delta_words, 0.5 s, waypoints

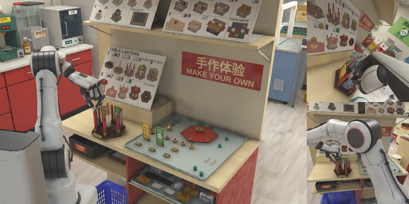R -306 675 1552, 16 99 -2, 98 -16 -16, 12, tips 21 50 177, 34 84 178, 9 83 178, -14 57 94, -30 55 84. Base. Camera 831, 0 39 92, 100 0 0

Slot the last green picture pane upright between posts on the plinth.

R right 60 up 50 near 30 tipnear 1 ccw 11 tipleft 1 open 3t500498500i500500500r500501500l500500500 B500500500
